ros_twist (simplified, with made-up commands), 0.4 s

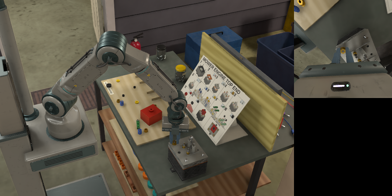R 489 -221 835, 1 0 -100, 89 -45 1, 16. Base. Camera -27 -1170 1926, 29 72 -62, 93 -38 0

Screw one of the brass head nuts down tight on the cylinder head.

twist: {linear: {x: 0.001, y: -0.001, z: 0.000}, angular: {x: 0.01, y: 0.01, z: -2.23}}
gripper: {position: 0.000}
cmd_vel: {linear: {x: 0.000, y: 0.000}, angular: {z: 0.000}}
